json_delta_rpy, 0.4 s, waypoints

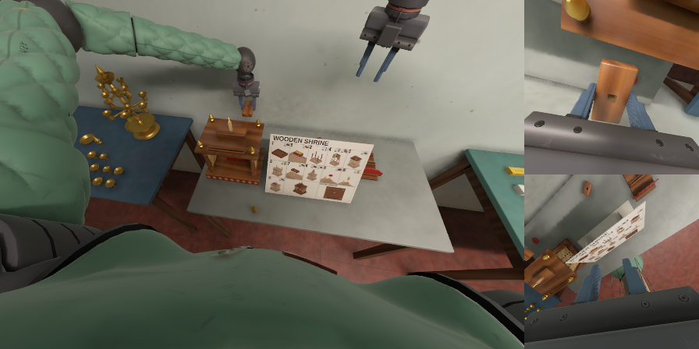R 638 -196 1330, 0 0 -100, -38 -92 0, 36. L 823 187 1034, 1 -1 -100, -5 100 -1, 48. Base. Head 9 59. Camera 134 10 1589, 51 8 -86, 16 -99 0

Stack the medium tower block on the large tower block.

{"right": {"position": {"x": 0.4, "y": 0.1, "z": -0.2}}, "left": {"position": {"x": -53.0, "y": 16.4, "z": 71.1}, "rotation": {"roll": 0.3, "pitch": 0.3, "yaw": -33.6}, "grip": 0.34}}
